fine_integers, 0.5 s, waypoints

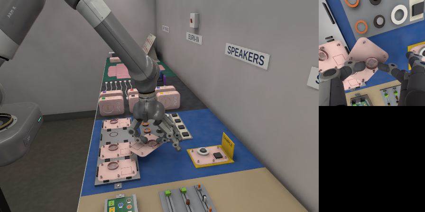R 548 11 857, 5 -2 -100, 92 -39 6, 30, tips 0 -28 158, 30 101 173, 0 25 160, -30 100 174. Base. Camera 419 -644 1307, 22 89 -41, 97 -25 -2
54794,1060,85684,25786,17074,446,3015,0,-2833,15766,3034,10053,17309,0,2512,16021,-3034,9991,17401,0,0,0

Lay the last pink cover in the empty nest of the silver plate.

50779,6262,86149,18202,25205,728,1536,0,-2497,15636,3034,9808,17422,0,2034,15823,-3034,9911,17438,-1,0,1
